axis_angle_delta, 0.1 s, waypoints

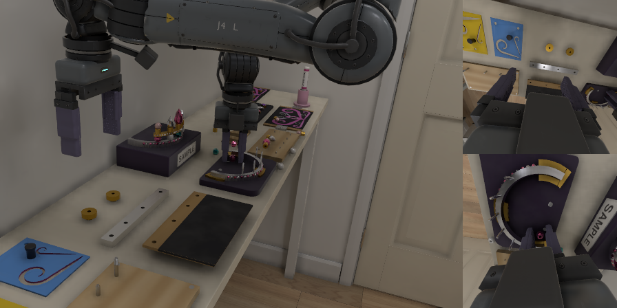R 306 -88 849, 0 0 -100, 94 34 0, 25. L 426 269 991, 0 0 -100, 0 -100 0, 94. Base. Camera 29 817 1247, 27 -88 -38, -94 -33 8

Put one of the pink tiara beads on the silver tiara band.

right position: 0.0 0.0 0.0; rotation: 0.06 -0.13 0.99 0.8; gripper: 0.0
left position: 0.0 0.0 0.0
base: 0.0 0.0 0.0
